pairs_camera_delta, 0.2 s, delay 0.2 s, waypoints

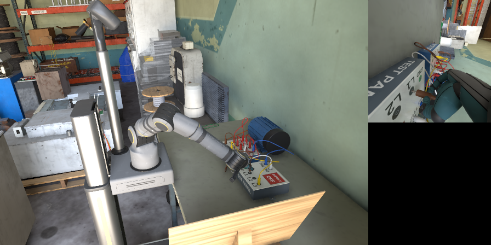R 305 201 1167, 75 49 45, -24 -43 87, 2, tips 15 28 90, 15 47 92, 5 38 52. Base. Camera 764, -6 -91 -41

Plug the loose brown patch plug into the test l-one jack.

position x=+0 y=+9 z=+4 rotation rx=+0.1 ry=-0.1 rz=+0.1 grip=-2 thumb thumb_x=+4 thumb_y=+22 thumb_z=-14 index index_x=+5 index_y=-20 index_z=-16 middle middle_x=+0 middle_y=+0 middle_z=+0 | base forward=+0 left=+1 turn_left=+0.0
